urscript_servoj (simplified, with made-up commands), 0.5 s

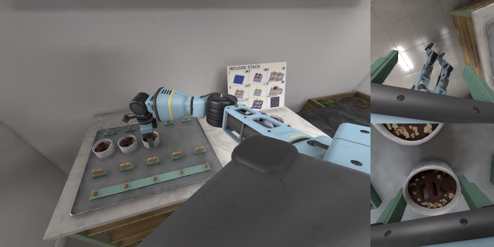R joints 96 26 -82 67 77 -86 -25, 601 -198 39, 0 -1 -100, 91 -41 0, 83. L joints 144 74 -86 129 121 -111 90, 303 332 335, -1 0 -100, 49 -87 -1, 110. Torso joints 455. Base. Head -39 42. Camera 149 -53 537, 57 -47 -67, -64 -77 0
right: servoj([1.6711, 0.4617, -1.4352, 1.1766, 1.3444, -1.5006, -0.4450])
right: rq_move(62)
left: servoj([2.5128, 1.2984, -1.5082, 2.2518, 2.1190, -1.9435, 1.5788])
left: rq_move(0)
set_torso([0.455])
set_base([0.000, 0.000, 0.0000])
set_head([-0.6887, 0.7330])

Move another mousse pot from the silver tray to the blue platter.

right: servoj([1.7077, 0.5631, -1.4071, 1.3213, 1.3772, -1.5622, -0.3639])
right: rq_move(85)
left: servoj([2.5134, 1.2982, -1.5079, 2.2531, 2.1200, -1.9433, 1.5803])
